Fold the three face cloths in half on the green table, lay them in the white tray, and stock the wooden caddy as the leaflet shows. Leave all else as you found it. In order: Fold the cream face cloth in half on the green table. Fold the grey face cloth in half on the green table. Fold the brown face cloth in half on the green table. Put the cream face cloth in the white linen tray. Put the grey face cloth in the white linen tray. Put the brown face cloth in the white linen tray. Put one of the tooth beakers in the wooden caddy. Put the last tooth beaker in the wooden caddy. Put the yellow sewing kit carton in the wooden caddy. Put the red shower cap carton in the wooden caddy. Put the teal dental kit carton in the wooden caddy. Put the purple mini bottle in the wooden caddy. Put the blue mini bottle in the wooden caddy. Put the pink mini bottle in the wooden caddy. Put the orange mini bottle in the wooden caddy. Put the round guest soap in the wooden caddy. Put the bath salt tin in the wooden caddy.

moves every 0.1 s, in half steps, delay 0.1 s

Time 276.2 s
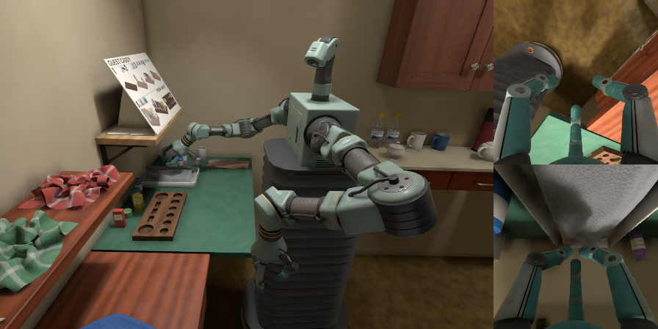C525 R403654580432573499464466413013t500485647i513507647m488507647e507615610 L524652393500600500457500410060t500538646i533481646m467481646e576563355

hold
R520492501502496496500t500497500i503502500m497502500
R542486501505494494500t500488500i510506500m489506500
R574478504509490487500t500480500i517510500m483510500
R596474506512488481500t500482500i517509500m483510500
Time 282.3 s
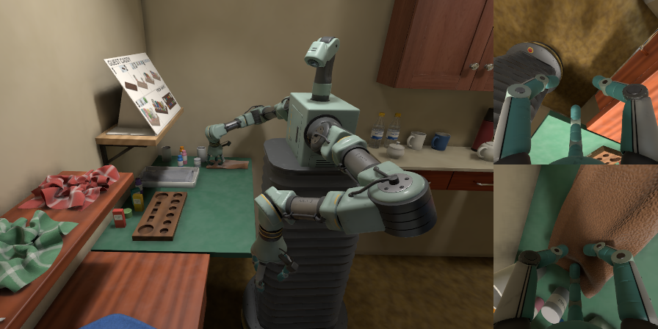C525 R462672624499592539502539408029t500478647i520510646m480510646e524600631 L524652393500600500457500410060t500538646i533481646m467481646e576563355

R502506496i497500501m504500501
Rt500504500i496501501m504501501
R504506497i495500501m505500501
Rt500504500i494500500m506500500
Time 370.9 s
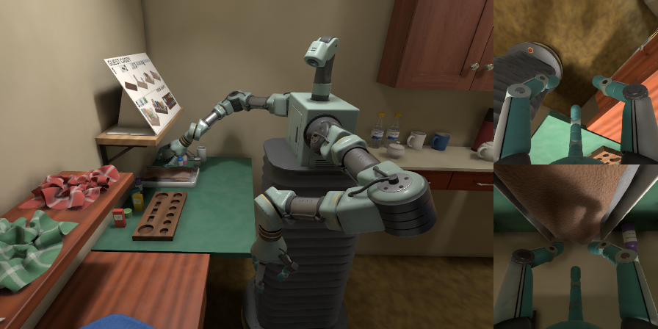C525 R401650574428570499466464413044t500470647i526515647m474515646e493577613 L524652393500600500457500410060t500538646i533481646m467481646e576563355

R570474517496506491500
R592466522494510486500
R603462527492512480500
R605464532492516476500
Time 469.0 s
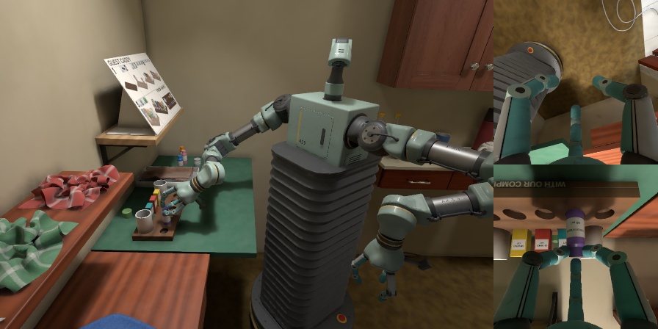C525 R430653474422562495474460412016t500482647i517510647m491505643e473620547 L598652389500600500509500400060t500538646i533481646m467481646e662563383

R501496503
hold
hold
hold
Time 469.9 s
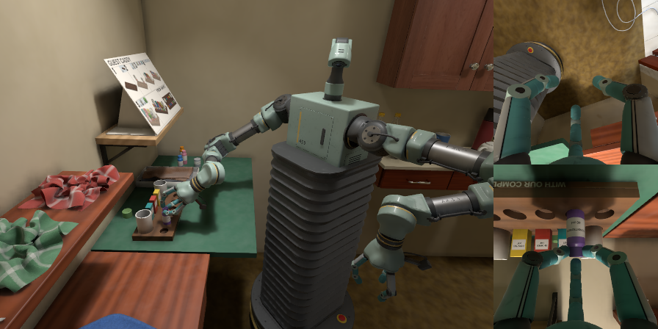C525 R430653474422562495474460412016t500481647i517510647m491505643e473620547 L598652389500600500509500400060t500538646i533481646m467481646e662563383

Rt500498500i502501500m497501500
Rt500496499i503501499m496502500
Rt500493499i506503499m492504501
Rt500493500i506503500m490506503
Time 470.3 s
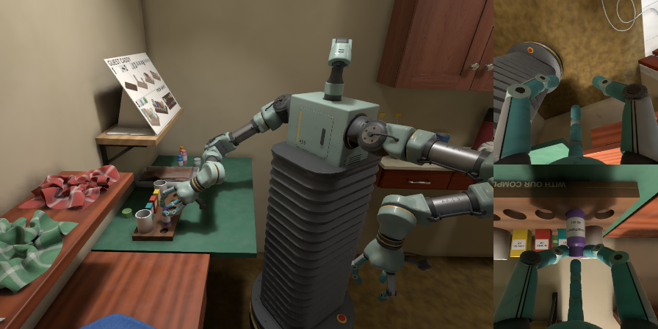C525 R430653474422562495473460412022t500478646i519511647m488506643e473620547 L598652389500600500509500400060t500538646i533481646m467481646e662563383

Rm490506502
Rm493504502
Rm496503501
hold
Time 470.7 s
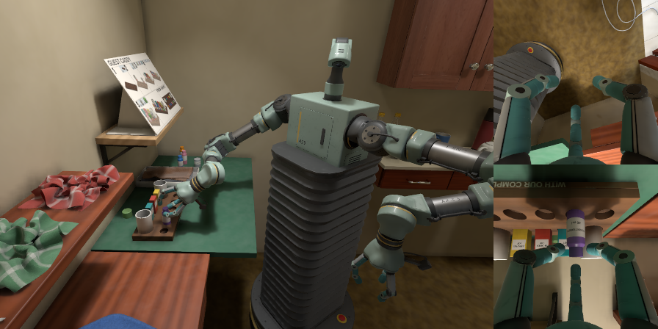C525 R430653474422562495473460412039t500472647i524514647m477513646e473620547 L598652389500600500509500400060t500538646i533481646m467481646e662563383

Rm498501501
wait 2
R518484505
R538468510
R555450532
R559442561
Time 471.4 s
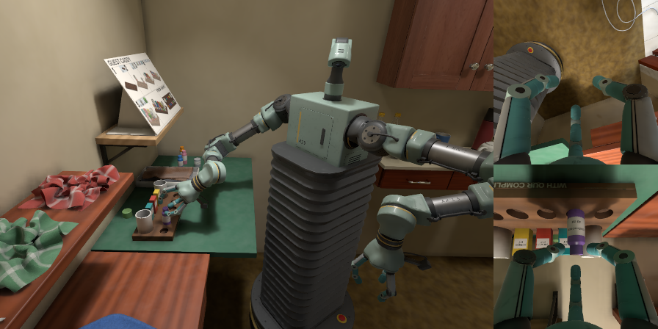C525 R433651474422562495474460412039t500472647i524514647m476514647e473621547 L598652389500600500509500400060t500538646i533481646m467481646e662563383

R545450597501504498500e512512569
R525466620500506496500
R507482633501506494500
R498490638500506491500
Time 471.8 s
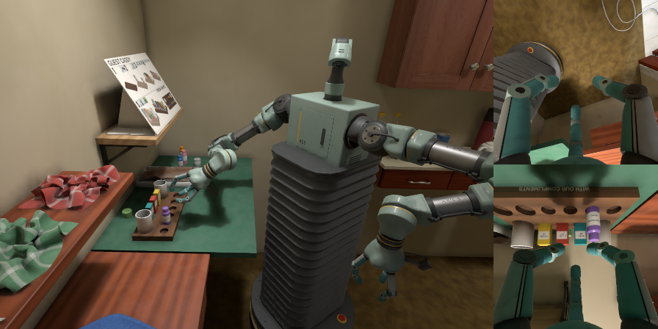C525 R441643490423564496472460413039t500472647i524514647m476514647e476622563 L599652389500600500509500400060t500538646i533481646m467481646e662563383

R494494640500508491500
R494494640500508491500
R494496640500508491500
R495496639501508489500
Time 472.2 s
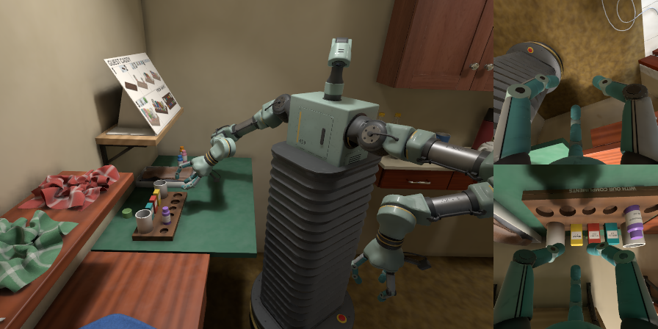C525 R440642514426567499466461414039t500472647i524514647m476514647e478613586 L598652389500600500509500400060t500538646i533481646m467481646e662563383

R493496638501508489500
R493496638501508489500
R488496640500506491500
R484496638500506491500
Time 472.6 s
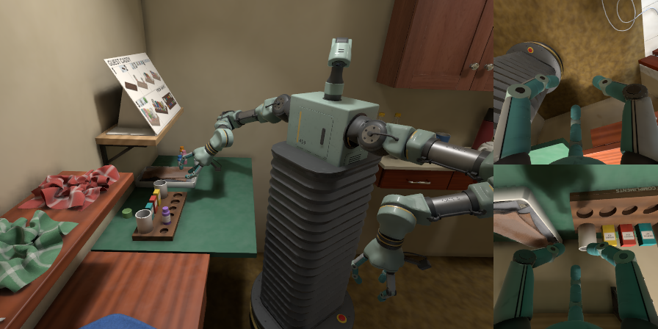C525 R440642534430571502461464415039t500472647i524514647m476514647e483599603 L598652389500600500509500400060t500538646i533481646m467481646e662563383

R480496638
R479496635499504493500
R478496637499504493500
R479496635499506493500e550370530
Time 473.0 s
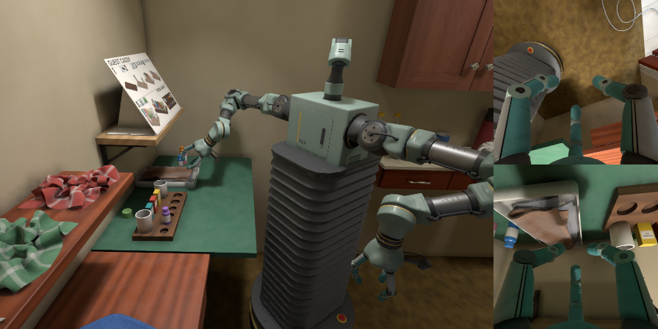C525 R436642560433574504456466417039t500472647i524514647m476514647e493566620 L598652389500600500509500400060t500538646i533481646m467481646e662564383

R479498635499506493500e548394520
R477498634499506493500e543412513
R476498636499504493500
R471500633501504494500
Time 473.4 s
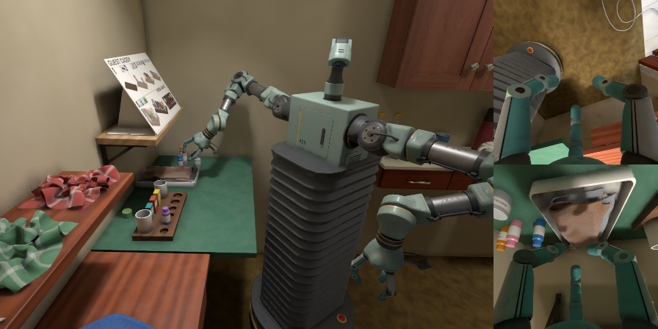C525 R433642580436577506453467418039t500472647i524514647m476514647e499552623 L598652389500600500509500400060t500538646i533481646m467481646e662564383

R459508622
R444516606499502497500
R443528574
R452536543
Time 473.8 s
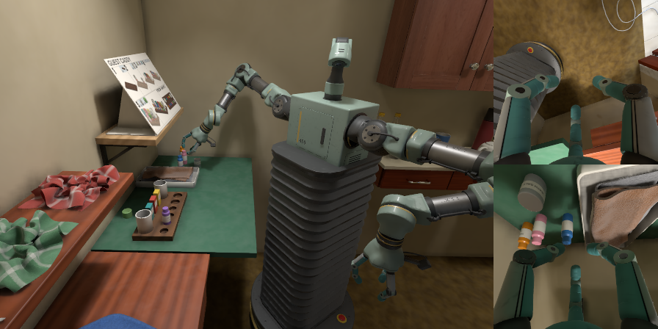C525 R426643602438578508451469419039t500472647i524514647m476514647e502545623 L598652389500600500509500400060t500538646i533481646m467481646e662564383

R470530514
hold
hold
hold
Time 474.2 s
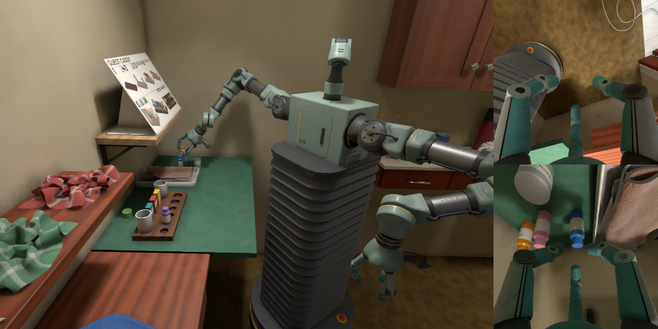C525 R419649607439579507450469419039t500472647i524514647m476514647e499550622 L598652389500600500509500400060t500538646i533481646m467481646e662564383

R504498500
hold
R500500500
R493504501501500498500
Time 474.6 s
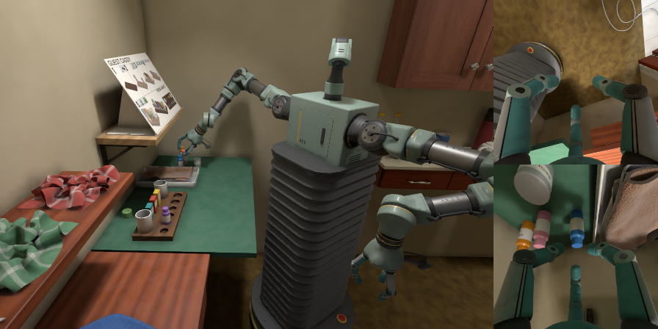C525 R419649607439579507450469419039t500472647i524514647m476514647e499550622 L598652389500600500509500400060t500538646i533481646m467481646e662564383

R487510500
R479516501
R478520500
R477524502
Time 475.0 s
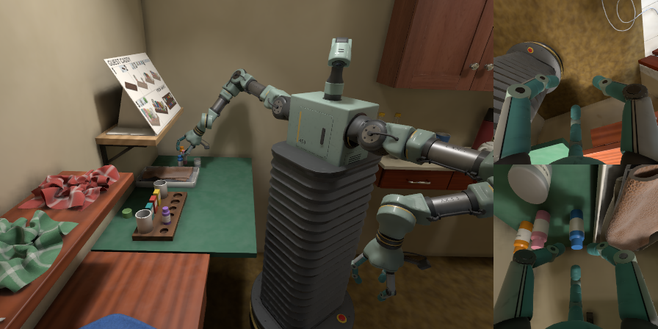C525 R416651607439579507450469419039t500472647i524514647m476514647e497554621 L598652389500600500509500400060t500538646i533481646m467481646e662564383

R481524502
R485520504
R490514502
hold
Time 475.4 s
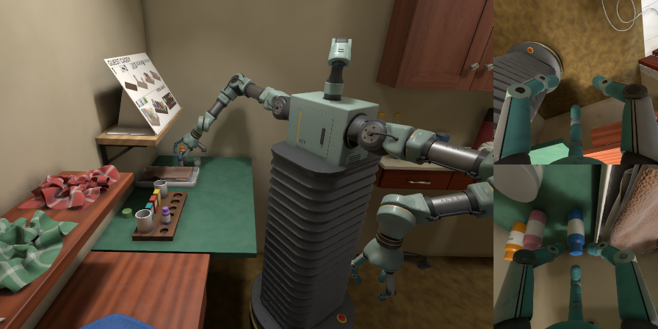C525 R413655607439579507450469419039t500472647i524514647m476514647e495558621 L598652389500600500509500400060t500538646i533481646m467481646e662564383

R500500500502500501500
R502496501
hold
R502496501
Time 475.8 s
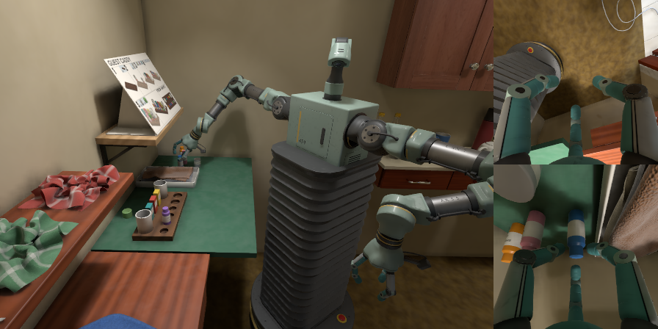C525 R412656608439579508450470419039t500472647i524514647m476514647e495560621 L598652389500600500509500400060t500538646i533481646m467481646e662564383

Rt500509500i493495500m508496500
Rt500502499i497498499m503499499
Rt500506498i492495497m508496497
Rt500505500i495497500m505497500
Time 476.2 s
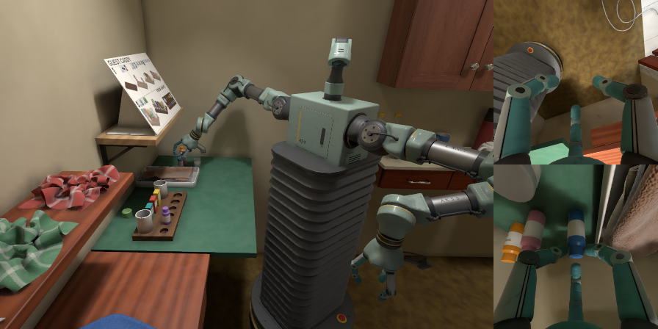C525 R412656608439579508450470419029t500477646i519511646m481511646e495560621 L598652389500600500509500400060t500538646i533481646m467481646e662564383

Rt500503501i497498501m502498501
Rt500500501i501501501m501499501
Rt500501499i498498499m501499499
Rt500503498i496497497m503498498
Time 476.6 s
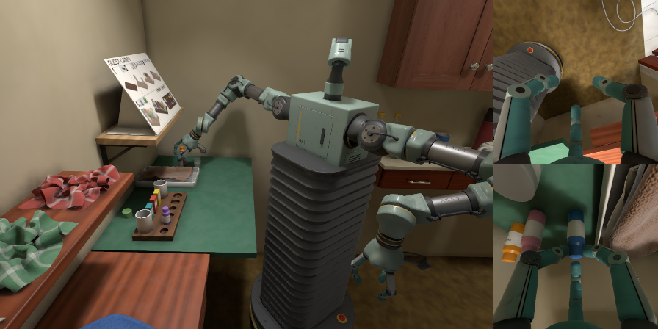C525 R412656608439579508450470419024t500479647i517510646m484509646e495560621 L598652389500600500509500400060t500538646i533481646m467481646e662564383

Rt500502499i497498499m502499499
Rt500503499i497498499m502499499
hold
hold
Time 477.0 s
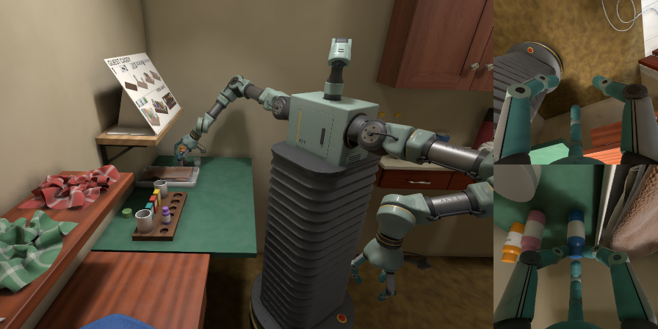C525 R412656608439579508450470419021t500480646i516510646m486508645e495560621 L598652389500600500509500400060t500538646i533481646m467481646e662564383

Ri498497499
hold
R504496497
hold
hold
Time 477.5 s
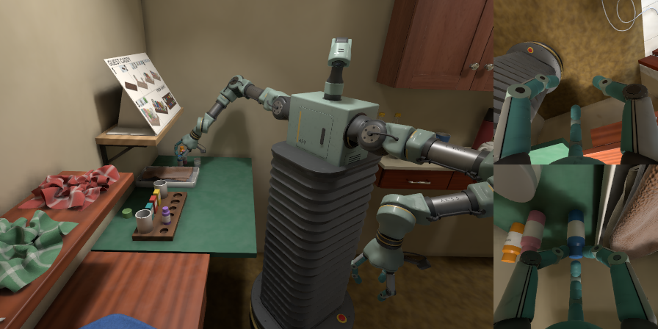C525 R412656607439579508450470419020t500481646i516510646m486508645e495560621 L598652389500600500509500400060t500538646i533481646m467481646e662564383

hold
R506480501
R510460503i497496498m501500500
R521432502500498500500
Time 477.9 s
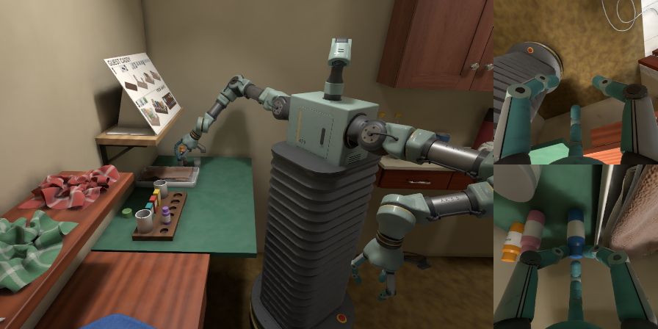C525 R413655607439579508450470419020t500481646i516510646m486508645e495559621 L598652389500600500509500400060t500538646i533481646m467481646e662564383

R531416496500496500500
R540414487500492500500t500503499m501499500
R544424471500490500500i496496498
R544448448498488499500t500504499m502499499
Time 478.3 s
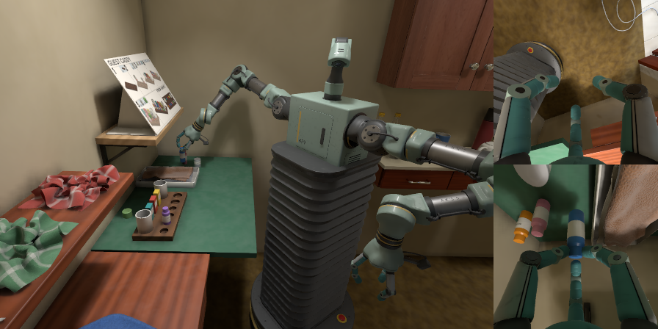C525 R417642606439579507452470417019t500480646i516510646m487507645e499547621 L598652389500600500509500400060t500538646i533481646m467481646e662564383

R540470424498486499500t500505499i495495498m502499499
R539488410500484500500t500505498m502499499
R537494404500484500500t500505498i494495497m502499499
R535494403500484500500
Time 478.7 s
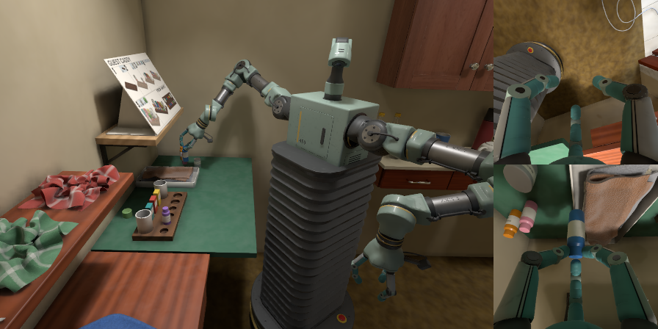C525 R424637594439579501459470414017t500481646i516510646m489506644e502540621 L598652389500600500509500400060t500538646i533481646m467481646e662564383

R532496402500484500500
R527498402500486500500
R519500400500486500500
R515502398498486499500
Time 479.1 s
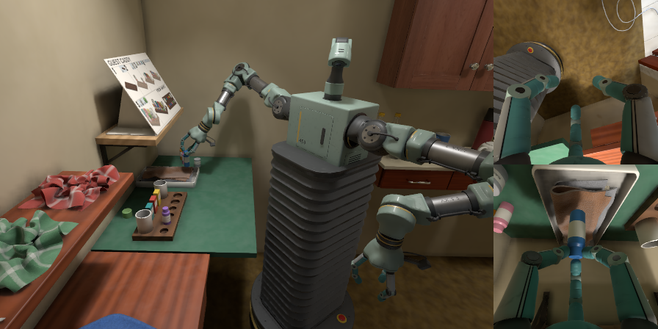C525 R429637577439579496467470411016t500481646i515510646m490506643e500544621 L598652389500600500509500400060t500538646i533481646m467481646e662564383

R512502396498486499500i496493497
R514502397498486499500
R513502399499488502500
R510504400499488502500
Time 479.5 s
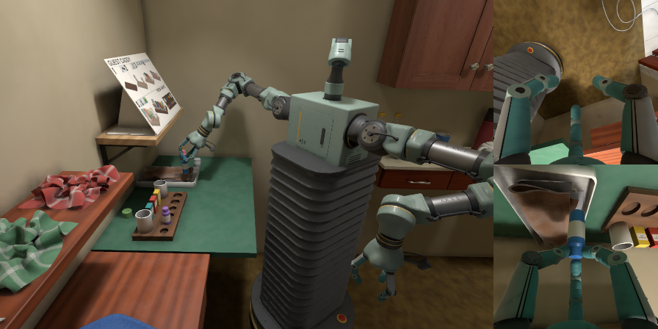C525 R431637557440579490475470408016t500481646i515510646m490506643e493560620 L598652389500600500509500400060t500538646i533481646m467481646e662564383

R508506399499488502500
R505510397500488500500
R505510397500486500500
R502512398500486500500
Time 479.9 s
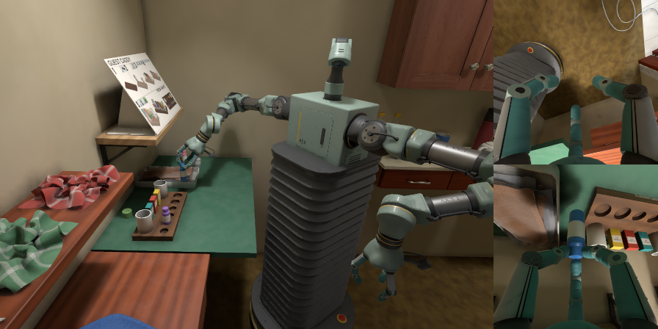C525 R432639541441579487480470407016t500481646i515510646m490506643e490580617 L598652389500600500509500400060t500538646i533481646m467481646e662564383

R502510398499486502500
R502512398499488502500
R505510397499488502500
R505510397500488500500
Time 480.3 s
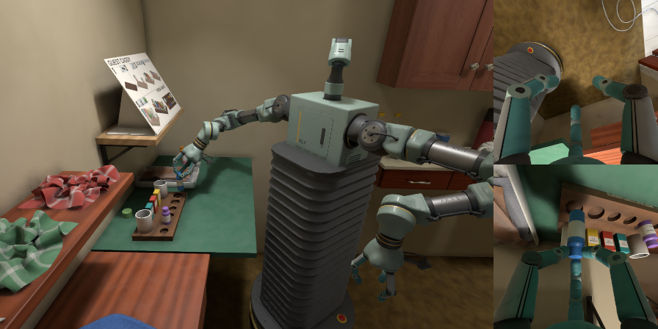C525 R432642521442579481489469405016t500481646i515510646m490506643e483605600 L598652389500600500509500400060t500538646i533481646m467481646e662564383

R504512399502488501500
R502512398500488500500
R499514399499490502500
R495514399499492502500
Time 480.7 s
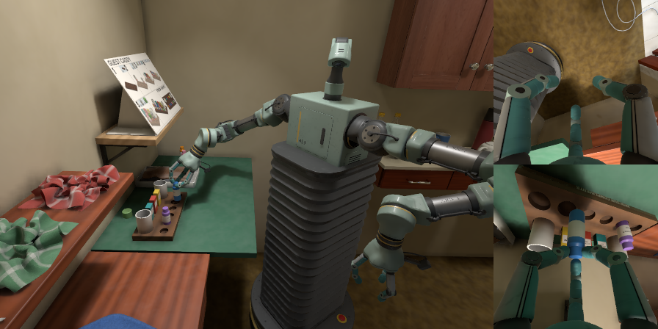C525 R432644503443579478495470405016t500481646i515510646m490506643e478615584 L598652389500600500509500400060t500538646i533481646m467481646e662563383

R492516404
R490514417500498500500
R491510437
R496506464
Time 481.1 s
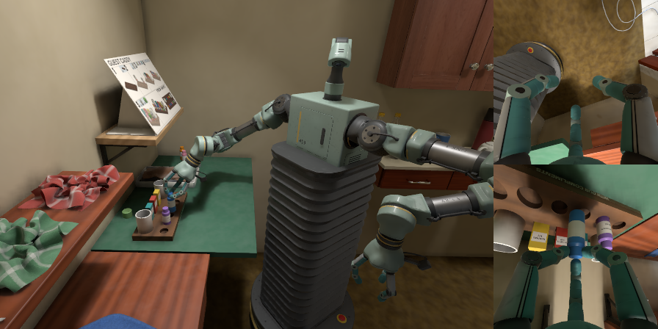C525 R431647489443579477497470405016t500481646i515510646m490506643e476620571 L598652389500600500509500400060t500538646i533481646m467481646e662563383

R498502486
hold
hold
hold
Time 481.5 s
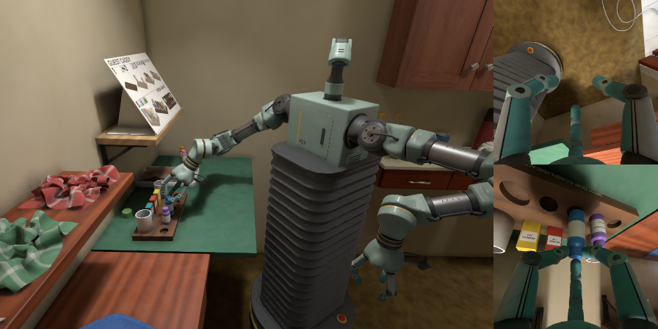C525 R430648486443579477497470405016t500481646i515510646m490506643e476621566 L598652389500600500509500400060t500538646i533481646m467481646e662563383

hold
hold
R500498504
hold
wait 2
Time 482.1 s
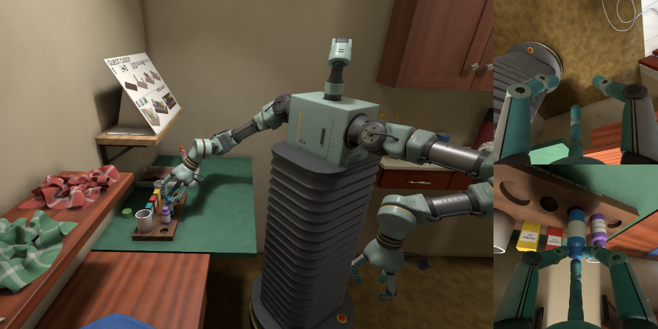C525 R430648486443579477497470405016t500481646i515510646m490506643e476621566 L598652389500600500509500400060t500538646i533481646m467481646e662563383

R500504504500500504500
R501508507503500508500
hold
R502504505
hold
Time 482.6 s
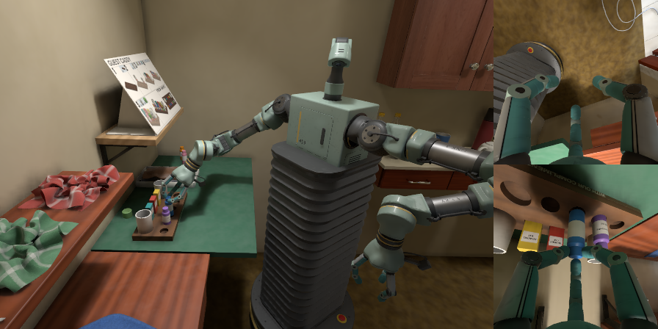C525 R430649487441577477498471404016t500481646i515510646m490506643e477622567 L598652389500600500509500400060t500538646i533481646m467481646e662563383

hold
hold
Rt500505498i497493498
R500496500
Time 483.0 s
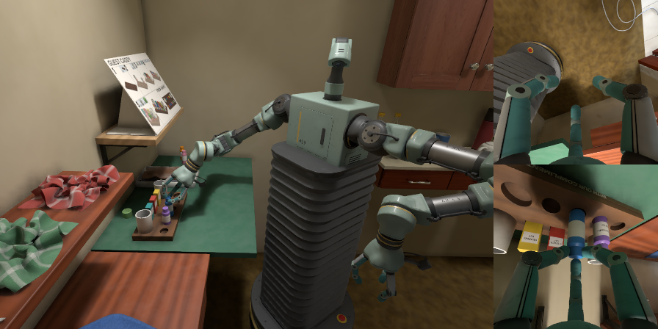C525 R430650487441577478498471404016t500481646i515510646m490506643e477622567 L598652389500600500509500400060t500538646i533481646m467481646e662563383

hold
hold
R502498501
R502500501i495494497
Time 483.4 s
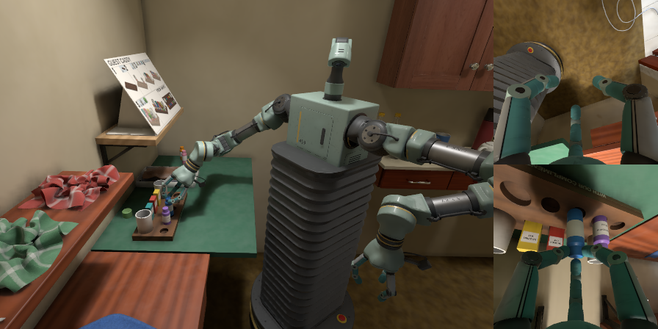C525 R430649487441577478498471404017t500481646i517509647m490506643e477622567 L598652389500600500509500400060t500538646i533481646m467481646e662563383

R502504501
R501506503
R501506503
R501496503
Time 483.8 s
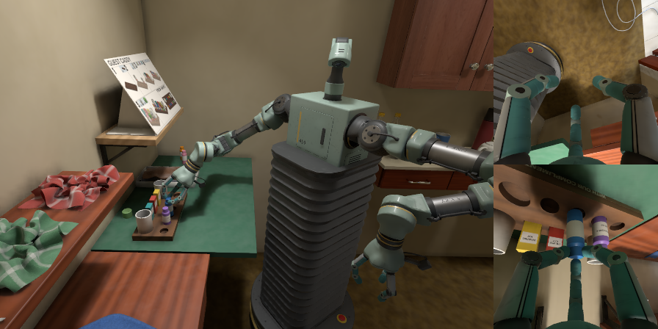C525 R430650486440577477498471404016t500482646i516510646m490506643e477623567 L599652389500600500509500400060t500538646i533481646m467481646e662563383

hold
hold
hold
hold
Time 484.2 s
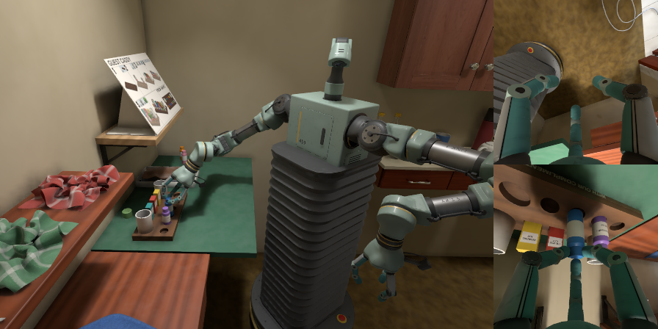C525 R430650486441577478498471404016t500482646i516510646m490506643e477622567 L598652389500600500509500400060t500538646i533481646m467481646e662563383

hold
R501496503
R501494503
hold
R501494503
